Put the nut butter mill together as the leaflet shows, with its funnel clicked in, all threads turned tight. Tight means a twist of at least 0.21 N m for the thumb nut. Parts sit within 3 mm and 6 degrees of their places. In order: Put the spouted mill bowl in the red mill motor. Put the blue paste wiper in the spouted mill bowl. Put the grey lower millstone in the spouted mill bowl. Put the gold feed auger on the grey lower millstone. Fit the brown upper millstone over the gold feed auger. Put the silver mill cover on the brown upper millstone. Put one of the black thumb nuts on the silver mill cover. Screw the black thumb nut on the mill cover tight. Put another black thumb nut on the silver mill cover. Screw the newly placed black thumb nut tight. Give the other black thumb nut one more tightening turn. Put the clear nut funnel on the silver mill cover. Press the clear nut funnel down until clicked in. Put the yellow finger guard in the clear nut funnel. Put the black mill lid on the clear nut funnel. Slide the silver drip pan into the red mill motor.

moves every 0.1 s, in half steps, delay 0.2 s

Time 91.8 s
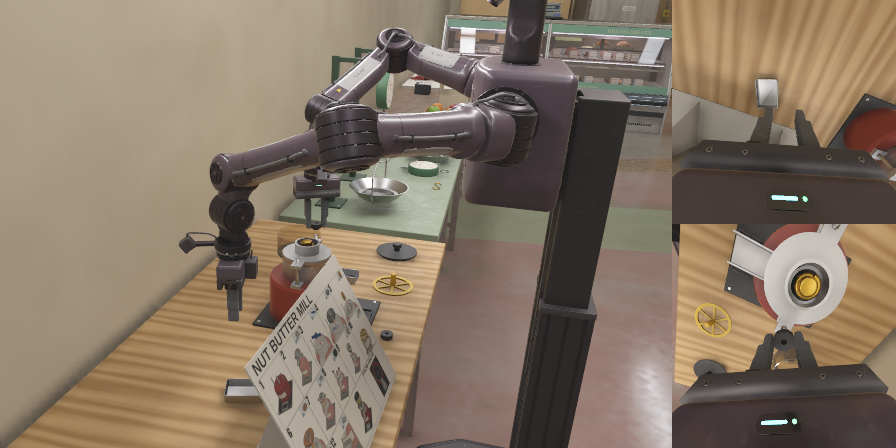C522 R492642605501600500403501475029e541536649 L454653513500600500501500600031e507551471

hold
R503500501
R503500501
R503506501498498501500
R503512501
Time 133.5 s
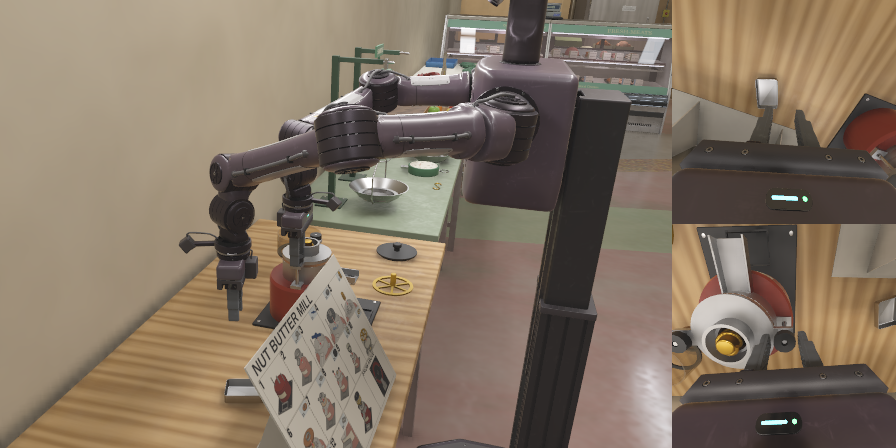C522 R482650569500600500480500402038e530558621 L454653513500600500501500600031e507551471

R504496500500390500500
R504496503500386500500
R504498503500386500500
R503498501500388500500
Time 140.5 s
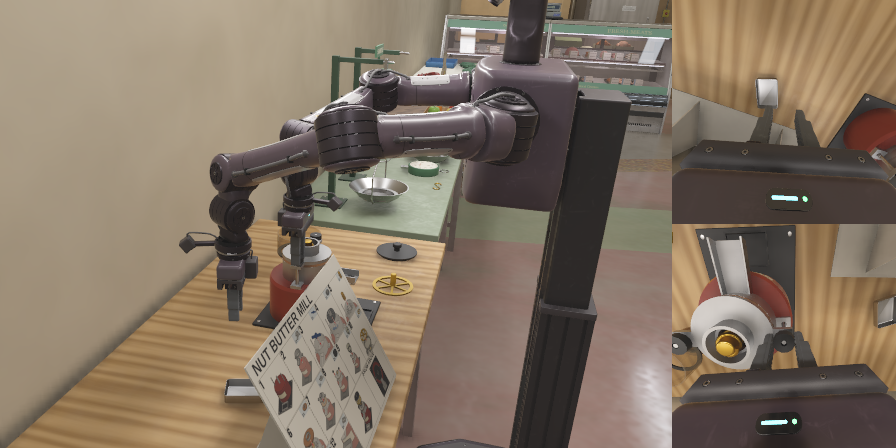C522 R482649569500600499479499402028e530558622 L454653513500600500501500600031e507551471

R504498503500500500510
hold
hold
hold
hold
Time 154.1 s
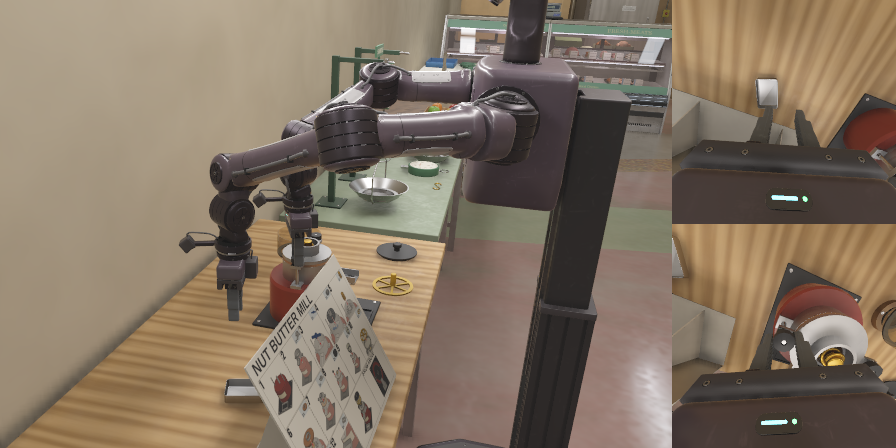C522 R482650569500600500492500600029e529554620 L454653513500600500501500600031e507551471

R504500503500614500500e502504495
R504500503500614500500e497502493
R504500503500614500500e499502494
R504500503500614500500e497508495
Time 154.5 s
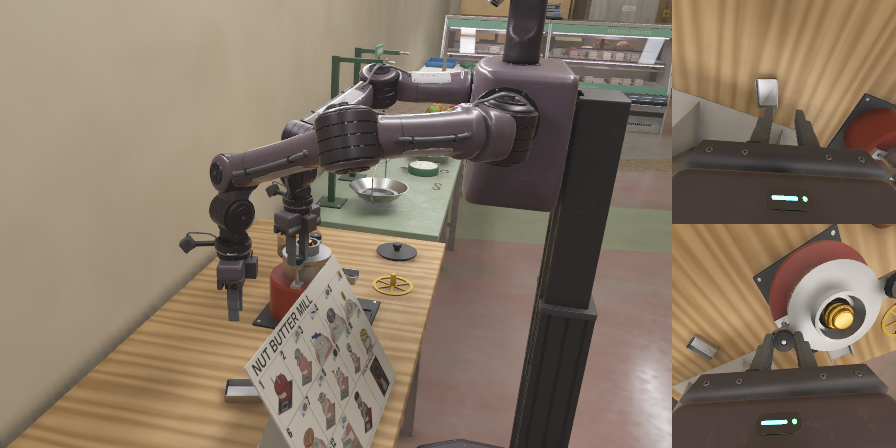C522 R482650569500600500563500578029e529554620 L454653513500600500501500600031e507551471

R504500505500614500500e497504495
R504500505500614500500e497500495
R504500505502614499500e499502489
R504500505502614499500e498506490
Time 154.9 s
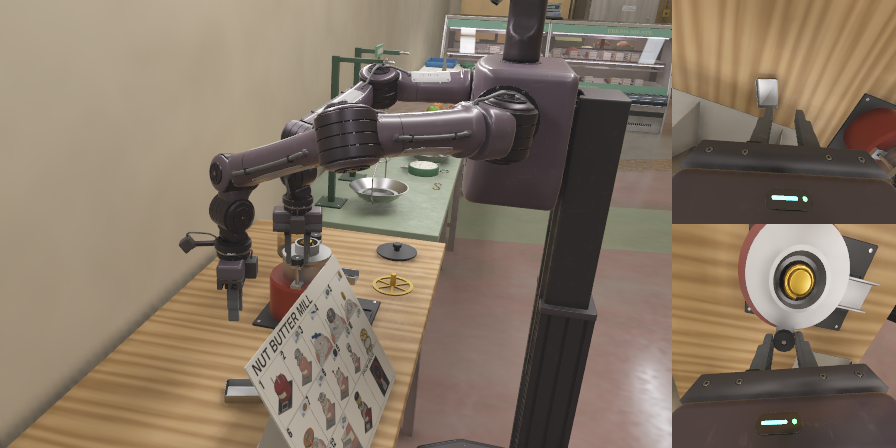C522 R482650569500600500600500491029e529555620 L454653513500600500501500600031e507551471

R504500505500614500500e497500495
R504500505500614500500e497502495
R504500505500614500500e497504495
R504500505500616500500
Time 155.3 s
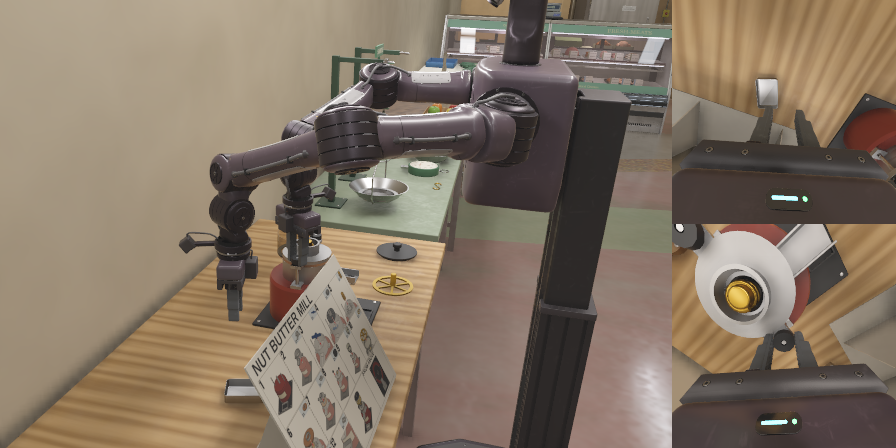C522 R482650569500600500558500418029e529554620 L454653513500600500501500600031e507552471

R504500505500606500500
R504500505500566500500
hold
R505500502500504500500
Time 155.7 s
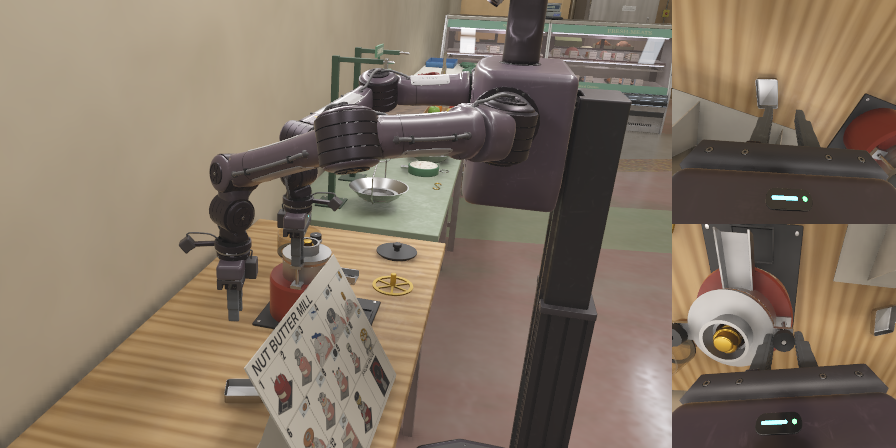C522 R482650569500600500482500402029e530557621 L454653513500600500501500600031e507551471

hold
hold
R504500505500498500510
R504500505500498500509
hold
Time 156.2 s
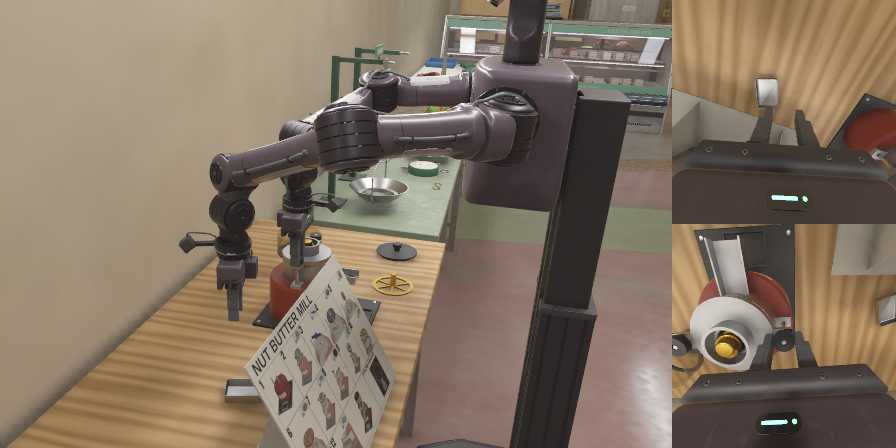C522 R482650569500600500477500403029e530558621 L454653513500600500501500600031e507551471

hold
R503498501500490500500
R504498498500452500500e498484486
R504498498500410500500
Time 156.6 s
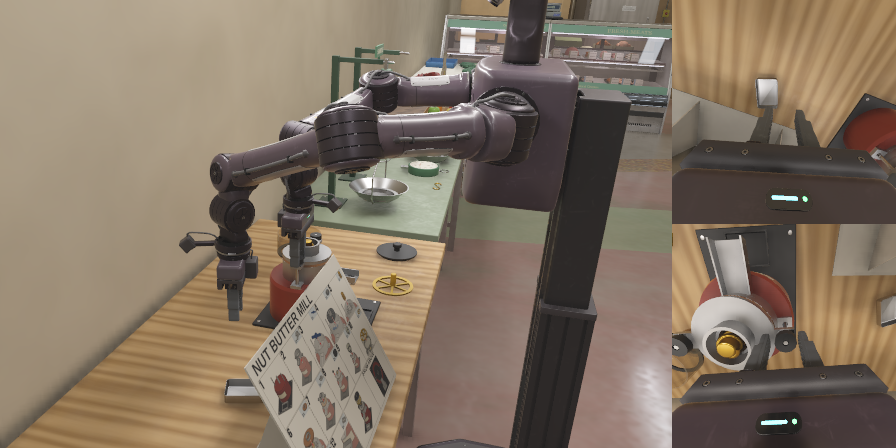C522 R482650569500600500478500402038e530558622 L454653513500600500501500600031e507551471

R504498500500390500500
R503498501500388500500
R502498504500388500500e498468486
R504498503500388500500
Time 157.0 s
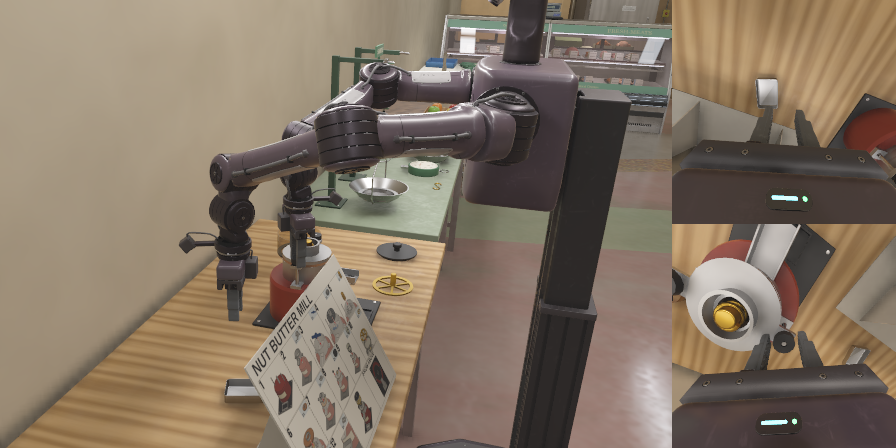C522 R482650569500600500544500410038e529554620 L454653513500600500501500600031e507551471

R504498500500388500500
R504498500500388500500
R504498503500388500500
R503498501500388500500e500496491
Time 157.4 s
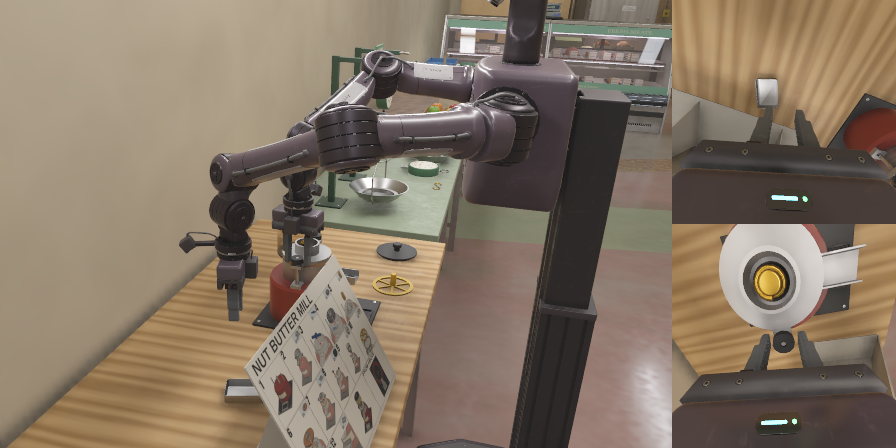C522 R482650569500600500597500474038e529547617 L454653513500600500501500600031e507551471

R503498501500388500500e499506498
R502498504500388500500e499506498
R502498504500388500500e499502494
R503498501500388500500e499504494
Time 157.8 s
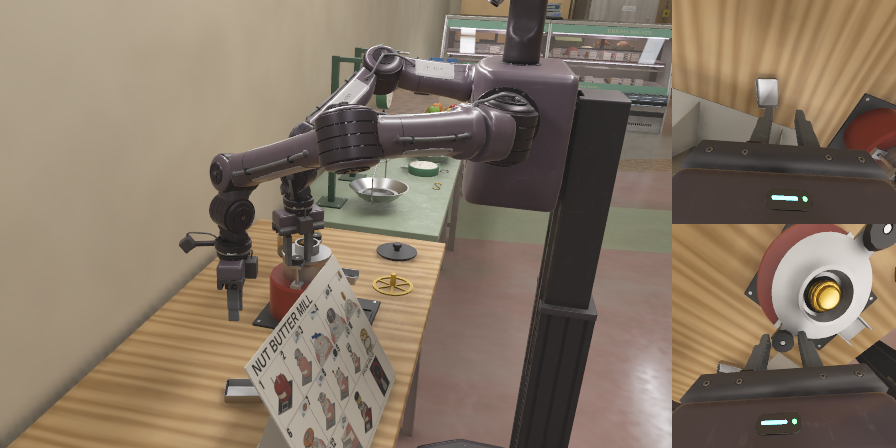C522 R482650569500600501583499556038e530544616 L454653513500600500501500600031e507551471

R504498500500388500500e499504494
R504498503500388500500e499504498
R504498503500388500500e499504498
R503500501500388500500e499506498
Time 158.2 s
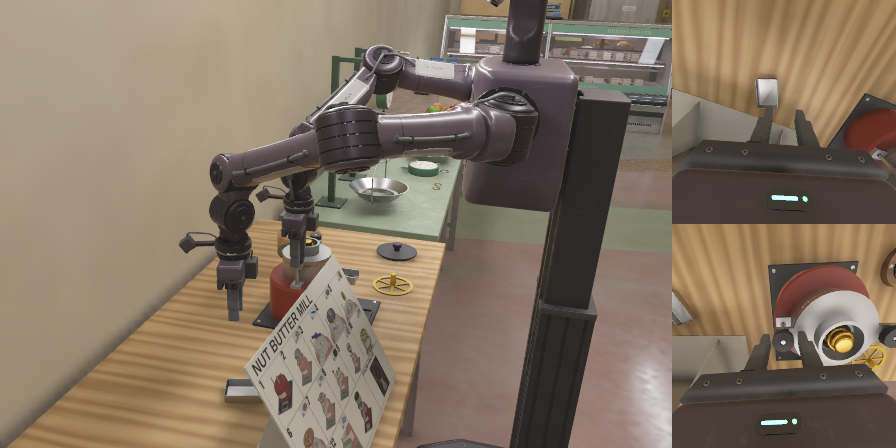C522 R482650569500600501522499598038e530544615 L454653513500600500501500600031e507551471

R503500501499388498500e499504494
R503498501499386498500e500500496
R503498501498386501500e500500496
R504498503500396500500e499506498
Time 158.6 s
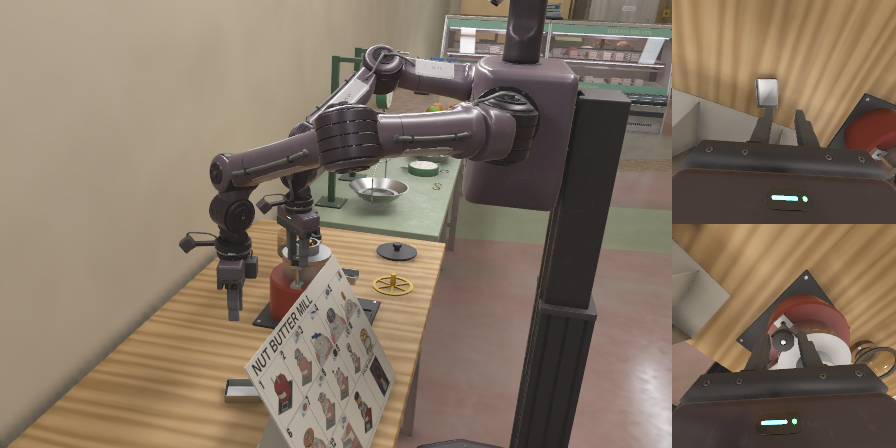C522 R482650569500600500432500574038e530544616 L454653513500600500501500600031e507551471

R504498503500436500500
R503500501500478500500
R503498501
hold
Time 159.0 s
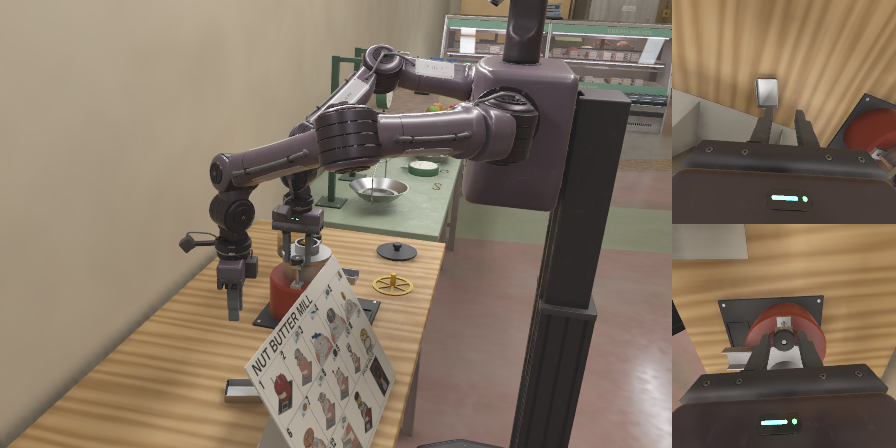C522 R482650569500600500403500523038e530544616 L454653513500600500501500600031e507551471

R504498503500500500481
hold
hold
hold
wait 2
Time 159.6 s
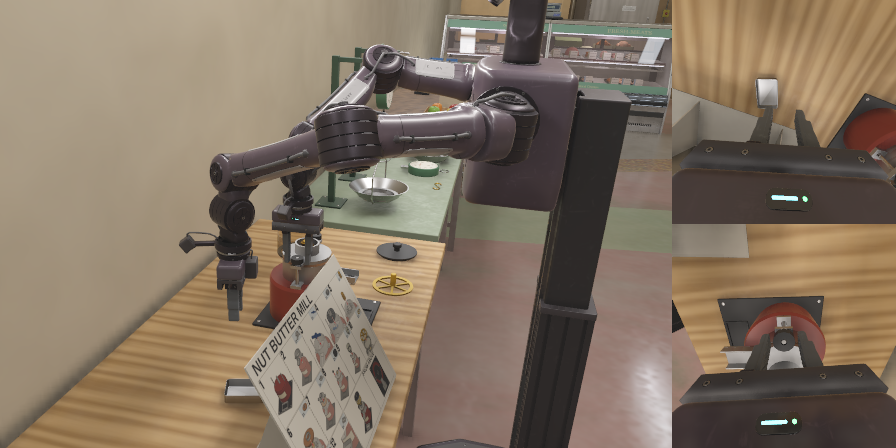C522 R482650569500600500402500521038e530544616 L454653513500600500501500600031e507551471

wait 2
R504498500500508500500
R504498500500548500500
R504498500500590500500
R503498501501608502500
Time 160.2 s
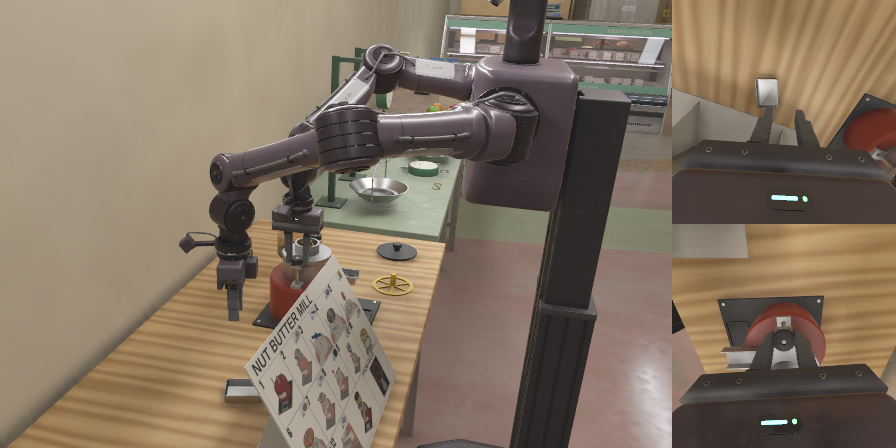C522 R482650569500600500403500523029e530544616 L454653513500600500501500600031e507551471

R503498501501612502500
R503498501501612502500
R503498501501612502500
R502498504501612502500e499516498
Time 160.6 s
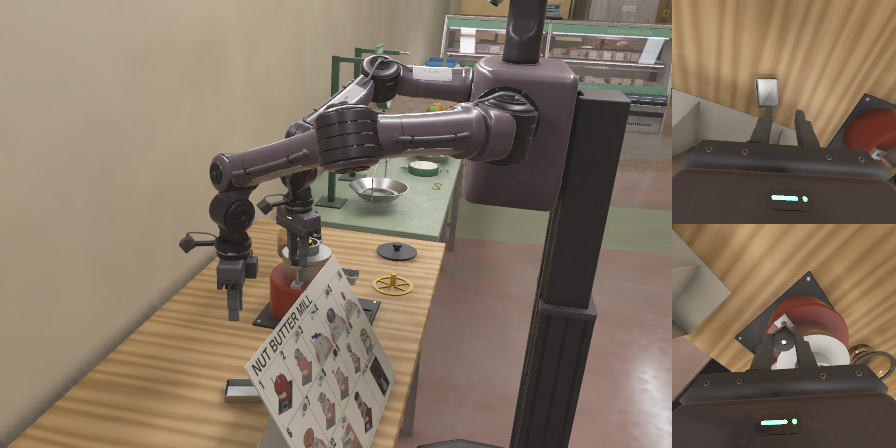C522 R482650569500600500446500584029e529551619 L454653513500600500501500600031e507551471

R502498504500612500500e497500493
R502498504500612500500e499502494
R502498504500612500500e499502494
R502498504500612500500e498500492
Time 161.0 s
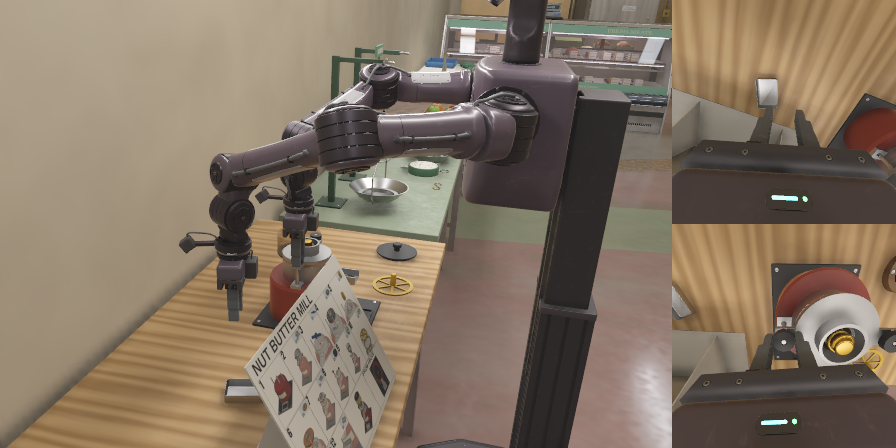C522 R482650569500600500528500596029e529554620 L454653513500600500501500600031e507551470

R503498505502612499500e499502489
R503498505502612499500e498506490
R503498505502612499500e499502489
R504498505500612500500e497500495
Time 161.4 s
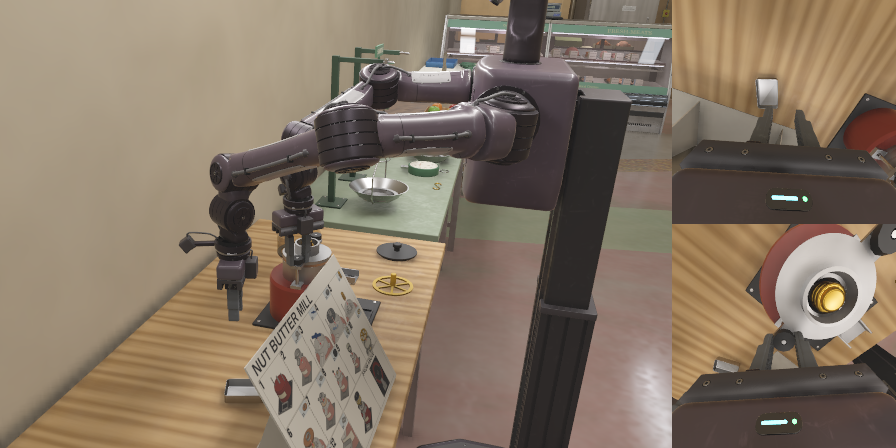C522 R482650569500600500586500552029e529555620 L454653513500600500501500600031e507551471

R504498505500612500500e497502495
R505498506500614500500e498502496
R505498506500606500500e497500495
R507498506499566498500e497502495
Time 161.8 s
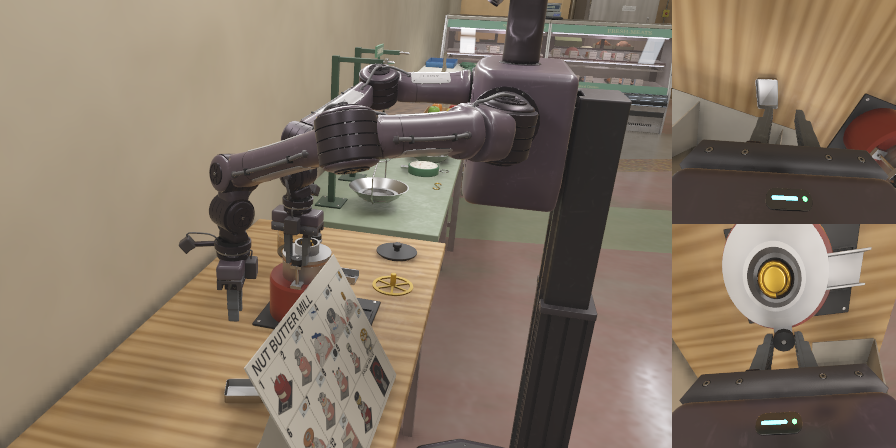C522 R482650568500600500595500470029e529555620 L454653513500600500501500600031e507551471

R506498504499526498500
hold
hold
R504498503500502500517
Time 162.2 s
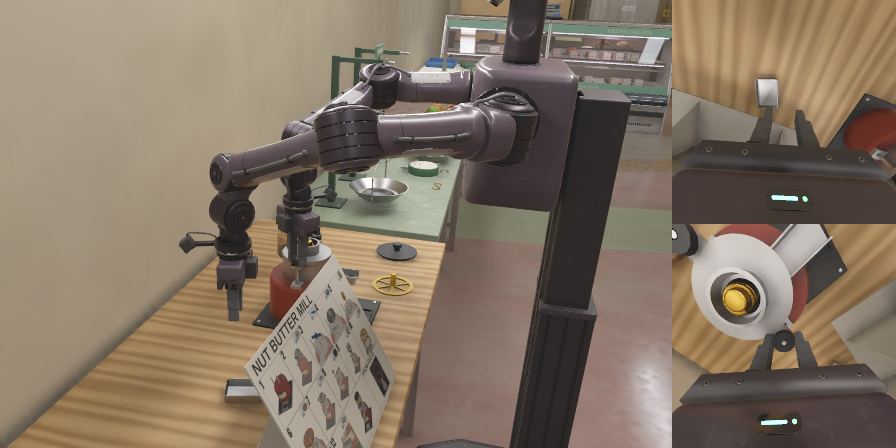C522 R482650569500600499561500421029e529555620 L454653513500600500501500600031e507551471

hold
hold
hold
hold
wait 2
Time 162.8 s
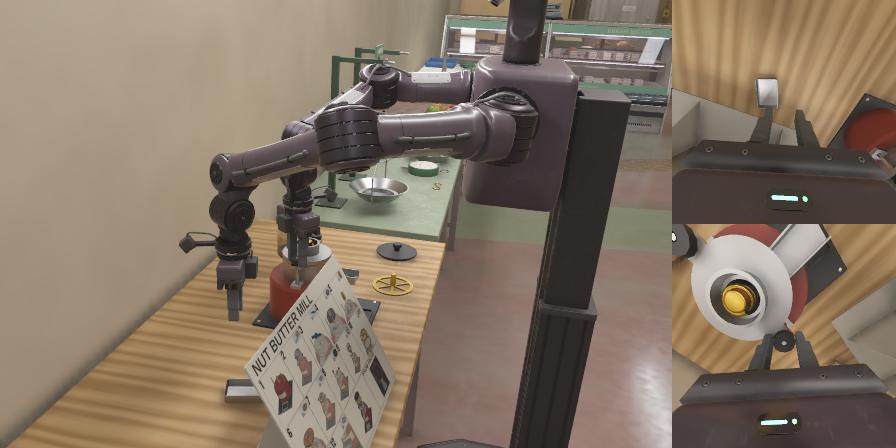C522 R482650569500600500561500421039e529555620 L454653513500600500501500600031e507551471

hold
hold
R504466505500494500500
R506436508500480500500e503446505
R509446520500446500500e504438505
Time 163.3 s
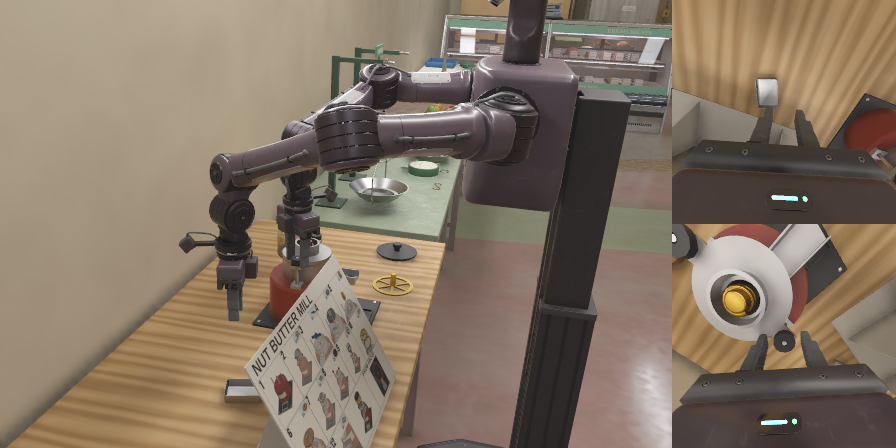C522 R482650569500600500560500420046e529555620 L454653513500600500501500600031e507551471

R514472533500412500500e507454514
R513486538500396500500e508468521
R512492539500394500500
R512496539500394500500
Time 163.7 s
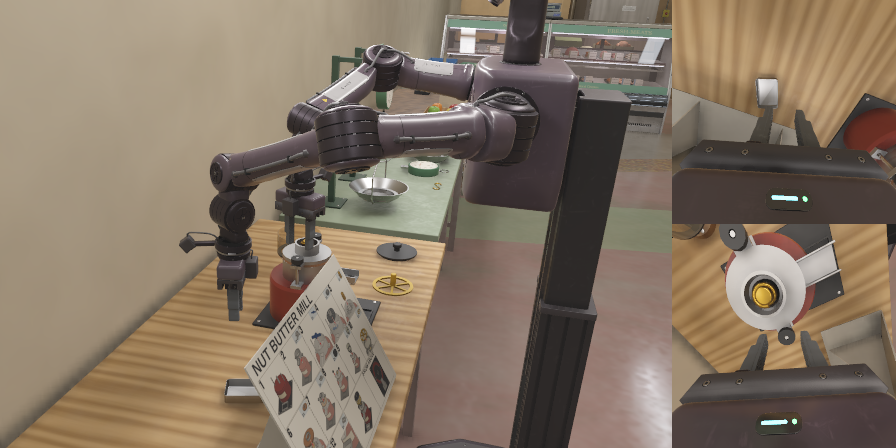C522 R483640573500600500587500450046e531543624 L454653513500600500501500600031e507551471

R513498536500394500500
R514498535500394500500
R515498537500394500500e511464504
R513498538500394500500e512464503
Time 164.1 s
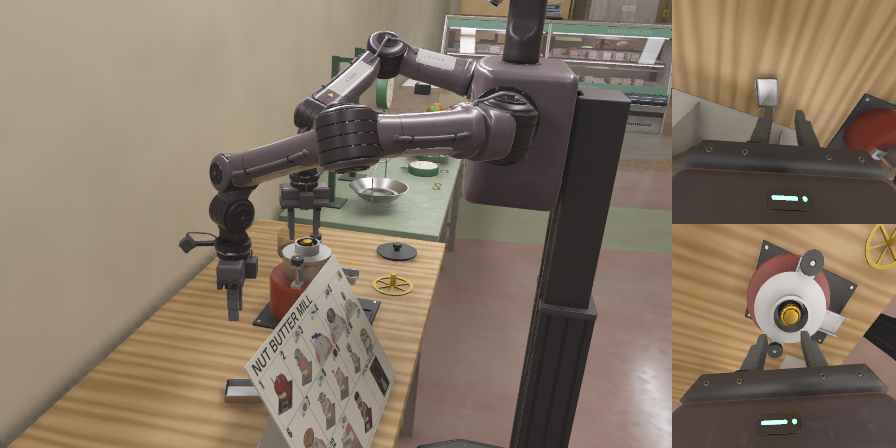C522 R485640581500600500596500529046e533536629 L454653513500600500501500600031e507551471

R513498536500394500500e509486514
R513498536500394500500e508500527
R512500539500394500500e509500529
R512500539500394500500e509504529
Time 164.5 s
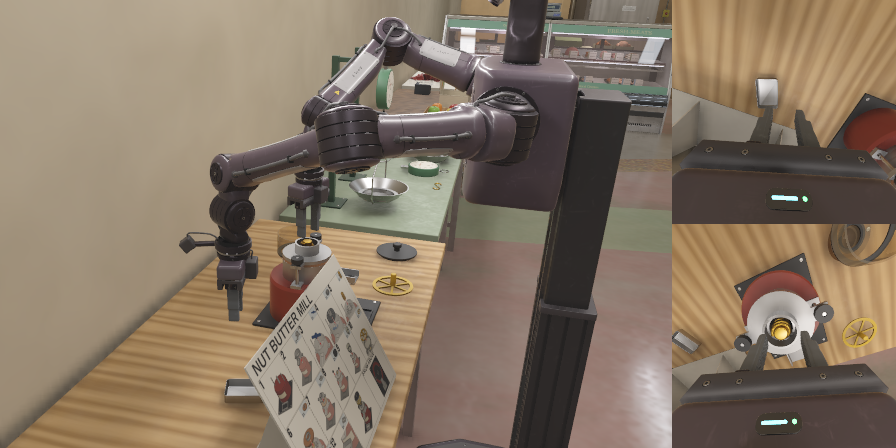C522 R488639588500600501554499584046e536529632 L454653513500600500501500600031e507551471

R513498536500392500500e510504531
R514500535500392500500e510506531
R513504536500396500500e508514532
R512520534500402500500e506526531
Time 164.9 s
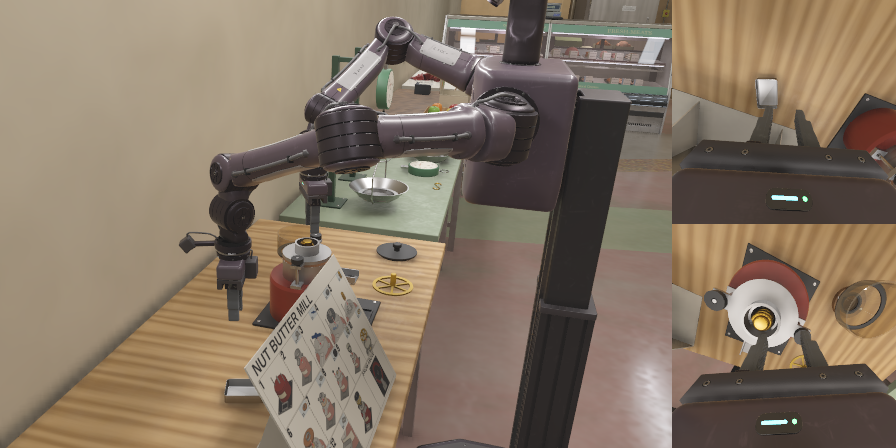C522 R490639597500600500466500594046e539529639 L454653513500600500501500600031e507551471

R510534531500414500500e500536524
R509544518500448500500e493546514
R505546506500482500500e489540501
R503528501e491526495
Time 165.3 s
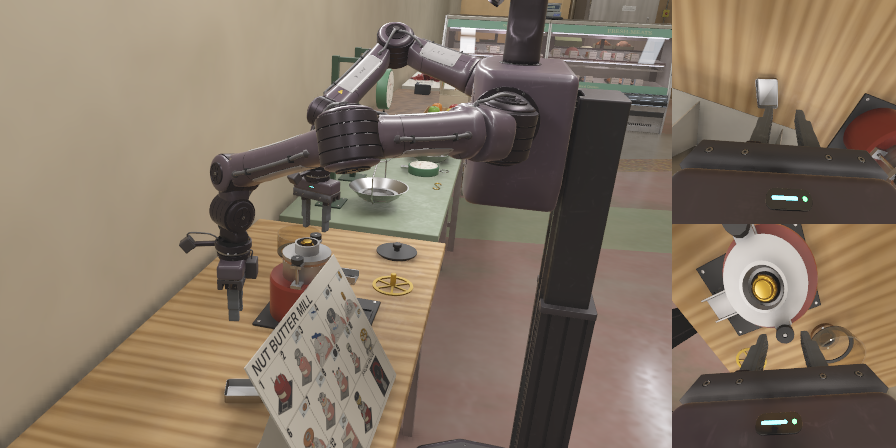C522 R492644604500600500412500547046e540534646 L454653513500600500501500600031e507552471

R502508499
R503498501
hold
hold
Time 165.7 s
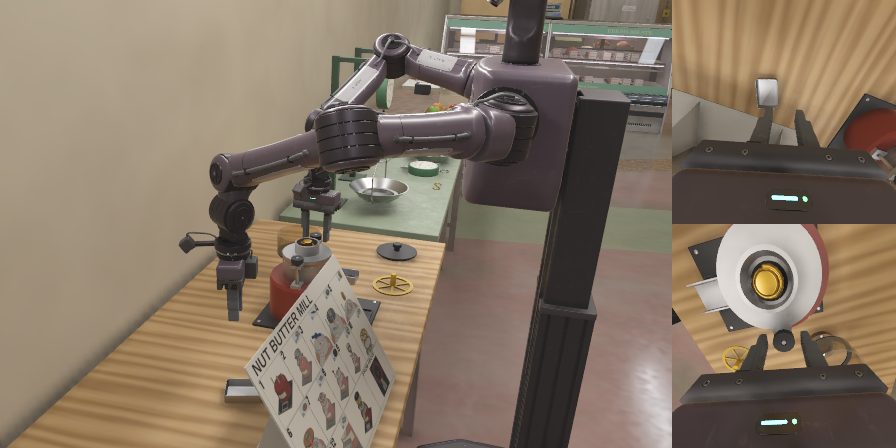C522 R492650605500600500408500540046e539539647 L454653513500600500501500600031e507551470

hold
R503498501500500500473
hold
hold
R503500501
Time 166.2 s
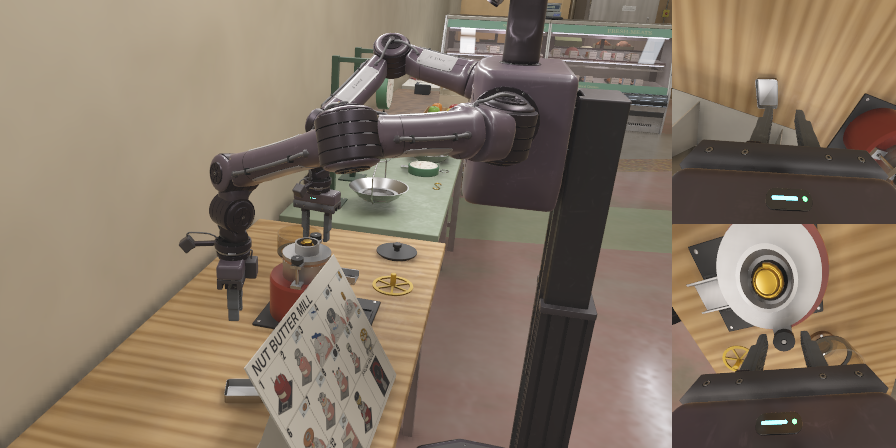C522 R492650605500600500408500540046e539539647 L454653513500600500501500600031e507551470

hold
hold
hold
hold
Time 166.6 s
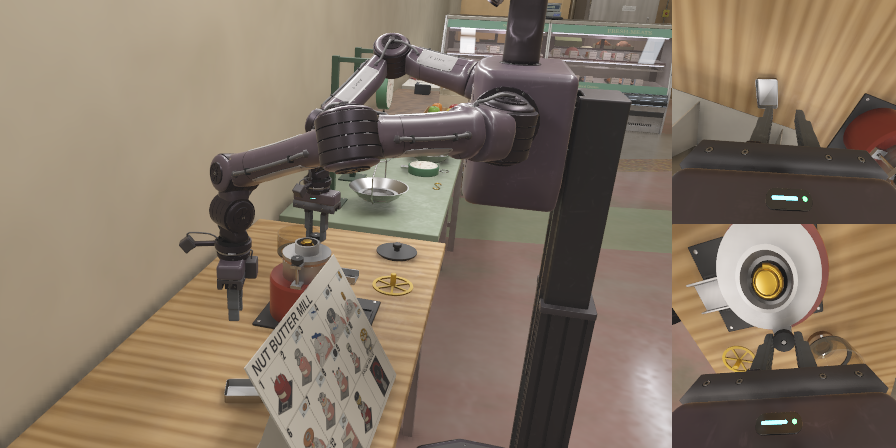C522 R492650605500600500408500540028e539539647 L454653513500600500501500600031e507551470

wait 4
R503498501500524500500
R503498501500568500500
R503498501500596500500
R503498501498604501500
R503498501498606501500
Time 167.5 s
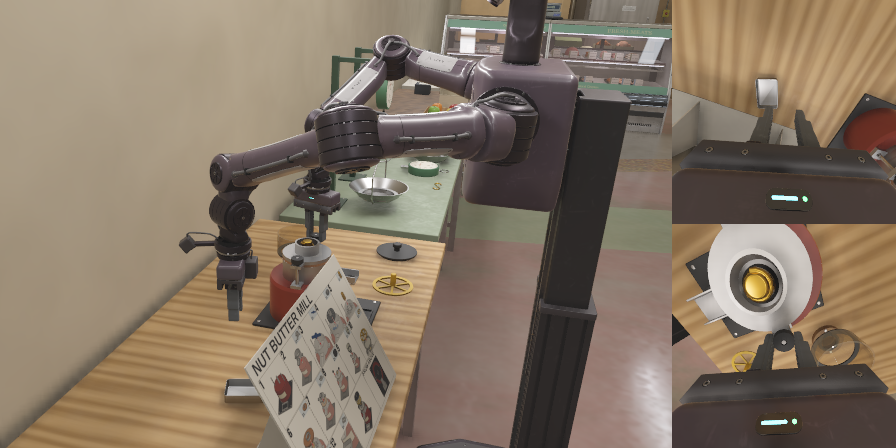C522 R492650605500600501420500560027e539541648 L454653513500600500501500600031e507552470

R503498501500606500500e501524506
R503498501500606500500
R501498502500606500500
R502498504500606500500
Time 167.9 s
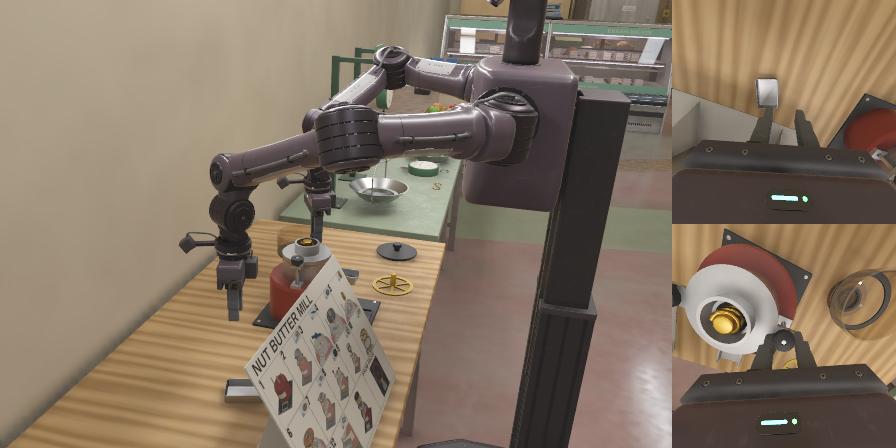C522 R492650604500600500487500599027e540547651 L454653513500600500501500600031e507552470

R502498504500606500500e500522504
R502498504500606500500e497504499
R502498504500606500500
R502498504500606500500e496500497
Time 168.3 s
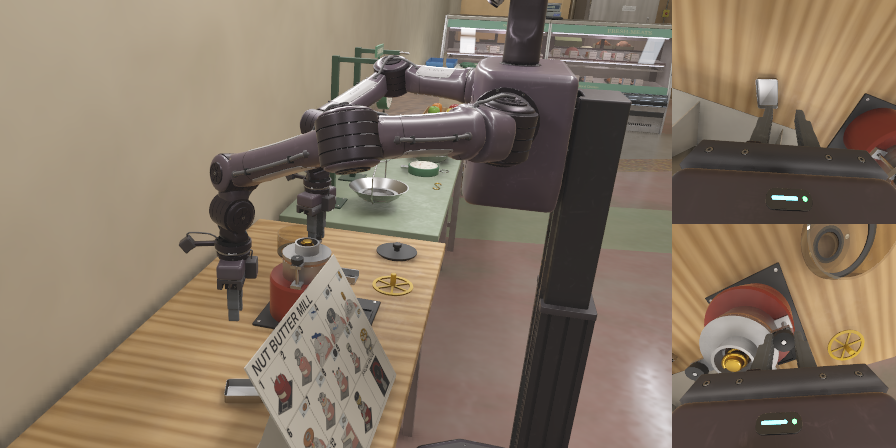C522 R492650604500600500562500578027e541553653 L454653513500600500501500600031e507552470

R502498504500608500500
R502498504502608499500e495500494
R504498505502606499500e495496494
R504500505502606499500e495496494
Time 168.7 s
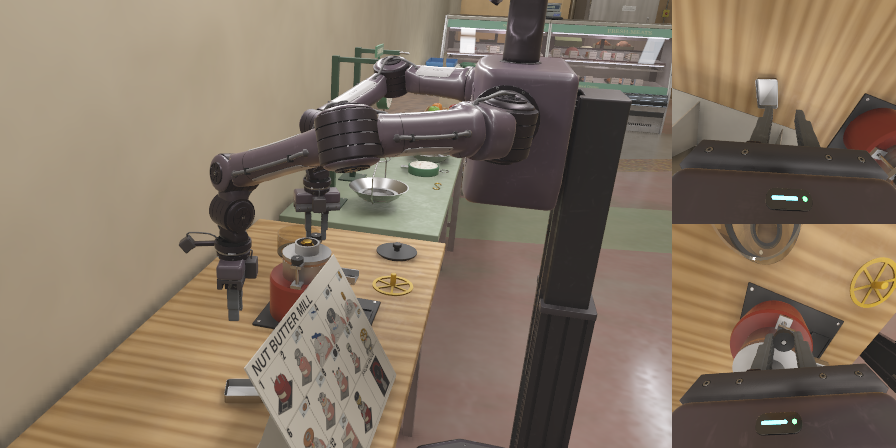C522 R492650604500600500600500509027e541554653 L454653513500600500501500600031e507551471

R504500505500608500500
R504498505500584500500
R504498505500544500500
Re494486487
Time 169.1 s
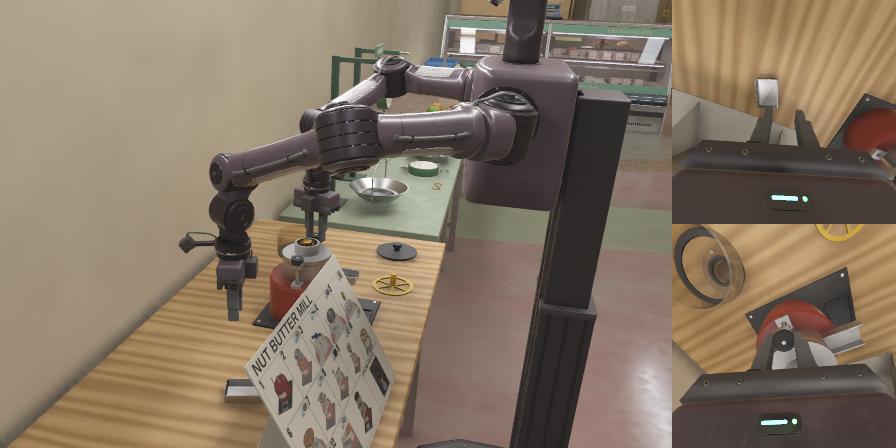C522 R492650604500600500576500435027e541554653 L454653513500600500501500600031e507551471

Re492482488 Le497500508
hold
hold
hold
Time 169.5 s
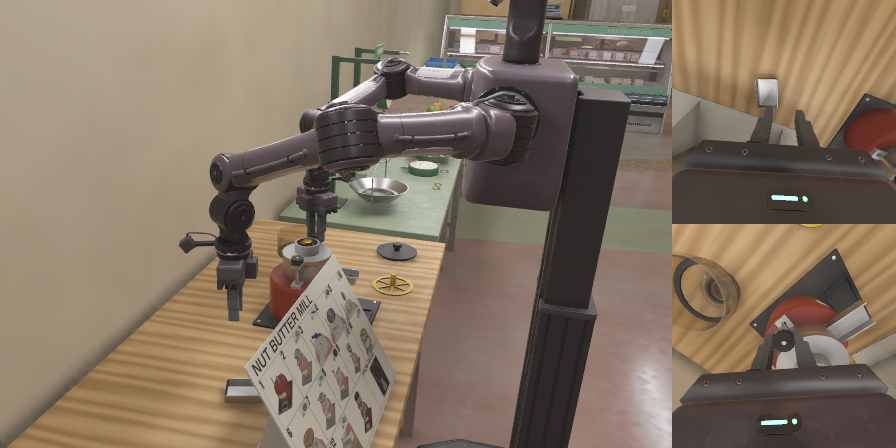C522 R492650604500600499564500423028e541553653 L454653513500600500501500600031e507551470

R504498503502504499519
hold
hold
R504498503500502500500
hold
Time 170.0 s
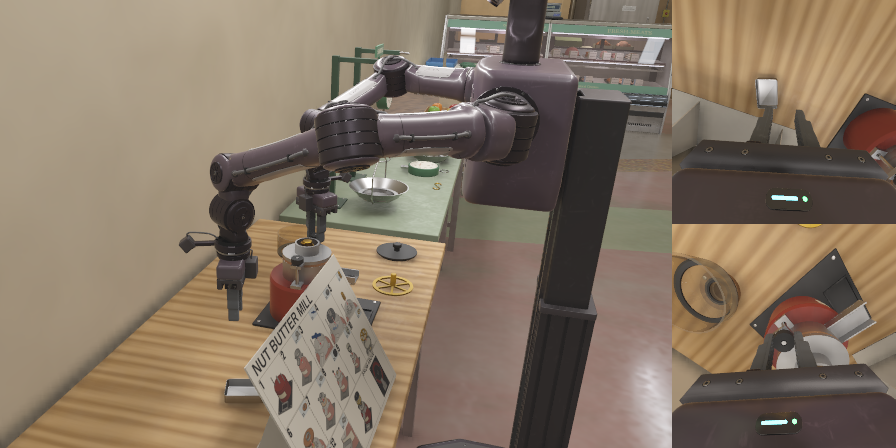C522 R492650604500600500564500423028e541553653 L454653513500600500501500600031e507551471

hold
R503500501
hold
hold
hold
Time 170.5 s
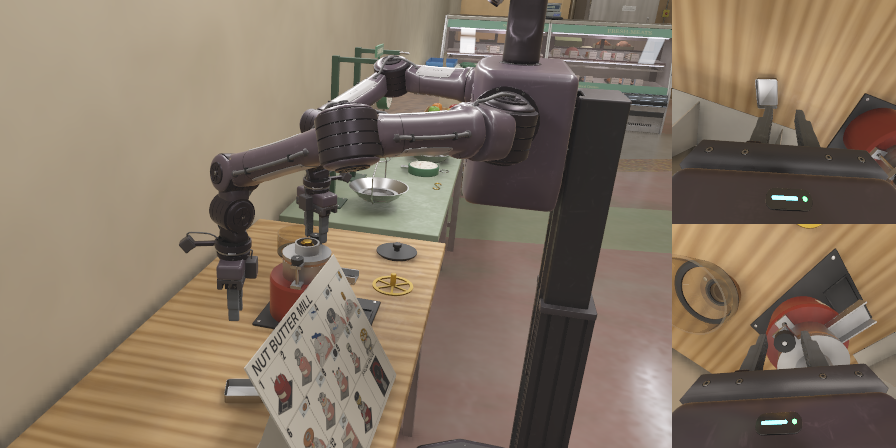C522 R492650605500600500563500422047e541553653 L454653513500600500501500600031e507551471

R505468511500496500497
R505442529500492500500e513448514
R505462566500478500500e524450528
R506500601500466500500e532482540
R504534613500462500500e534510544
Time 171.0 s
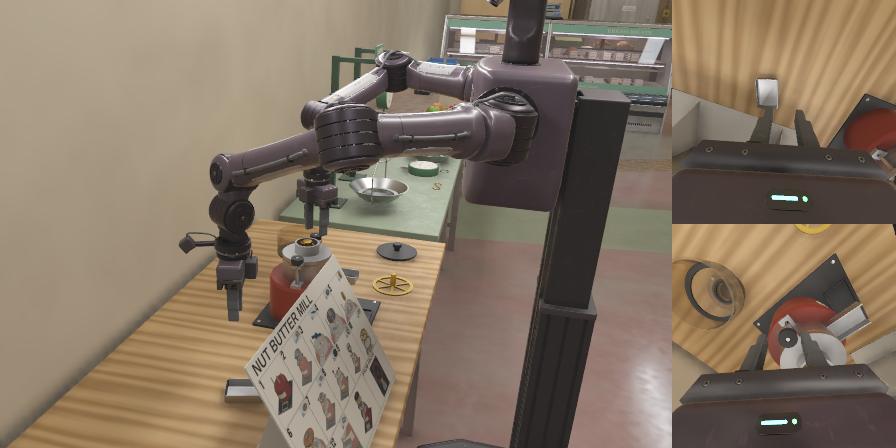C522 R492644607500600500565500424047e543547655 L454653513500600500501500600031e507551471

R504554607500464500500e527526534
R503558578500474500500
R502548546501484502500
R504528518
